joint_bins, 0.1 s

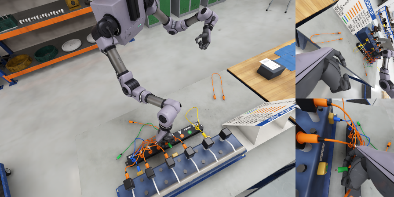R joints 31 17 70 0 -99 147, 574 -481 97, 57 4 -82, -72 -47 -51, 2, tips 13 34 108, 22 56 109, 5 45 62, -12 43 56, -28 40 51. L joints 20 31 107 92 -100 68, 455 200 272, -49 -85 -18, -67 24 70, 12, tips 15 -28 109, 23 -65 110, 5 -44 74, -11 -40 66, -27 -38 59. Torso joints 500. Base. Camera 701 -721 893, -41 46 -79, 84 52 -13

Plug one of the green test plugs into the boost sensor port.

128 128 127 128 129 128 0 128 126 129 128 130 129 128 128 128 128 128 128 128 128 128 128 128 128 128 128 128 32 128 128 128 128 128 128 128 128 128 128 128 128 128 128 128 128 128 128 128
